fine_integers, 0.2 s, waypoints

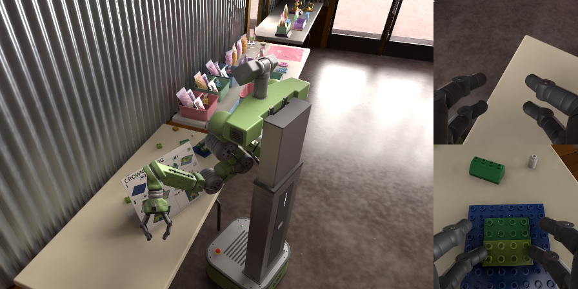R 481 -140 48, 65 -1 -76, -1 -100 0, 76, tips 18 -46 147, 18 46 147, -18 34 145, -18 -31 145. L 70 607 227, -45 45 -77, 71 71 0, 43, tips 18 30 146, 18 -30 147, -18 -30 147, -18 30 147. Base. Camera -607 1069 1279, 50 -62 -60, -77 -64 1
48138,-14008,4750,29435,-135,10849,7586,1842,-4605,14687,1842,4581,14656,-1842,3361,14517,-1842,-3100,14504,7004,60713,22651,-9502,-22923,-3488,4329,1842,2952,14637,1842,-2977,14670,-1842,-2978,14670,-1842,2970,14670,0,0,0

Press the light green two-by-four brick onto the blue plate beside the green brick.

47943,-14096,3855,29571,-156,10558,7594,1842,-4594,14687,1842,4607,14657,-1842,1576,14252,-1842,-1616,14234,7260,60663,22722,-9501,-22903,-3482,4345,1842,2972,14641,1842,-3005,14609,-1842,-3005,14610,-1842,2996,14610,2,3,0
